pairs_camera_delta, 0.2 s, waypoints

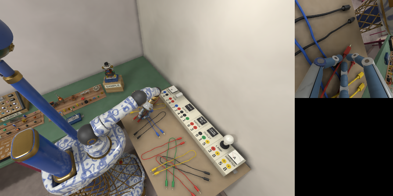R -50 158 1230, -49 84 23, -85 -52 5, 13, tips 0 -12 146, 14 8 147, -12 8 147. Base. Camera 1052, -10 -64 -76

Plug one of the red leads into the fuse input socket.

position x=+0 y=+2 z=+3 rotation rx=+0.4 ry=+0.1 rz=-0.2 grip=-8 thumb thumb_x=+0 thumb_y=+3 thumb_z=+1 index index_x=-5 index_y=-2 index_z=+0 middle middle_x=+4 middle_y=-3 middle_z=+0 | base forward=+1 left=+0 turn_left=+0.0
